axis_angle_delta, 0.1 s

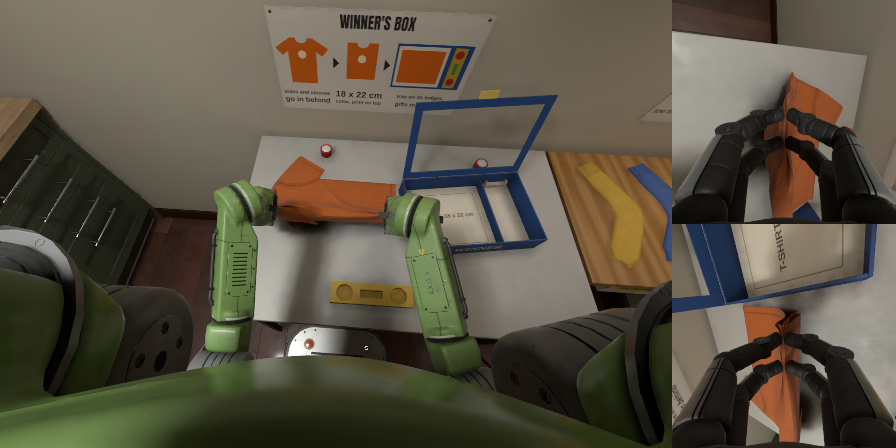R 454 -128 121, 48 0 -88, -88 1 -48, 0, tips 18 -8 145, 18 8 144, -18 8 144, -18 -8 144. L 457 220 121, 48 7 -88, 88 -4 48, 1, tips 19 9 145, 18 -7 145, -18 -7 145, -18 8 145. Base. Camera 93 4 784, 44 3 -90, 7 -100 0

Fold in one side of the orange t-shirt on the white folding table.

right position: -0.8 0.0 -0.7; rotation: 0.07 -1.00 0.00 1.0; thumb: 0.0 2.8 -1.9; index: 0.0 -3.8 -2.8; middle: 0.0 -3.8 -2.9; ring: 0.0 3.9 -2.9
left position: -0.9 -0.1 -0.7; rotation: 0.47 -0.77 -0.42 1.2; gripper: 0.0; thumb: 0.0 -2.9 -1.9; index: 0.0 4.0 -3.0; middle: 0.0 3.9 -3.0; ring: 0.0 -4.0 -2.9
base: 0.0 0.0 0.0
